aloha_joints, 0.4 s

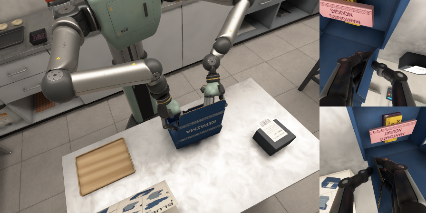R joints 89 27 -100 112 -73 -27 97, 540 -66 151, 40 8 -91, 22 96 18, 0, tips 0 -7 141, 23 11 146, 0 9 144, -23 6 143. L joints 71 55 -97 119 -23 -40 28, 579 126 136, 66 -32 -68, 21 95 -25, 0, tips 0 5 139, 23 -10 145, 0 -9 144, -23 -9 144. Torso joints 834. Base. Camera 896 -281 867, -56 24 -80, 52 85 -11
[1.232, 0.956, -1.699, 2.078, -0.407, -0.702, 0.488, 0.00, 0.000, 0.005, 0.139, 0.023, -0.010, 0.145, 0.000, -0.009, 0.144, -0.023, -0.009, 0.144, 1.557, 0.479, -1.744, 1.947, -1.271, -0.475, 1.689, 0.00, 0.000, -0.007, 0.141, 0.023, 0.011, 0.146, 0.000, 0.009, 0.144, -0.023, 0.006, 0.143, 0.834, 0.000, 0.000, 0.000]

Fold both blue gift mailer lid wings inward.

[1.168, 0.977, -1.762, 2.086, -0.137, -0.733, 0.261, 0.00, 0.000, -0.001, 0.137, 0.023, 0.001, 0.140, 0.000, -0.001, 0.141, -0.023, -0.006, 0.142, 1.573, 0.455, -1.795, 1.992, -1.257, -0.560, 1.742, 0.00, 0.000, 0.006, 0.134, 0.023, -0.001, 0.140, 0.000, 0.004, 0.142, -0.023, 0.005, 0.142, 0.835, 0.000, 0.000, 0.000]
